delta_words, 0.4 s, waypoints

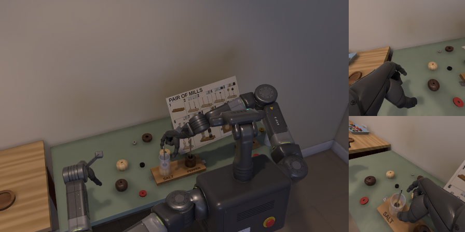R -49 1022 1008, -28 92 -26, -68 0 73, 42, tips 15 8 125, 14 86 126, 6 44 66, -10 42 58, -22 41 53. L -346 990 835, 31 92 24, 62 0 -78, 47, tips 15 -4 124, 15 -89 125, 7 -43 74, -10 -40 66, -21 -39 59. Base. Camera 1164, -1 63 78, 100 2 0

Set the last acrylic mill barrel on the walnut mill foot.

R right 137 up 82 away 55 cw 14 open 11t500492500i501507500m500499509r500499507l500498506 L right 0 tipaway 0 open 1t500500500i500499500m500500500r500500500l500500500 B500500500
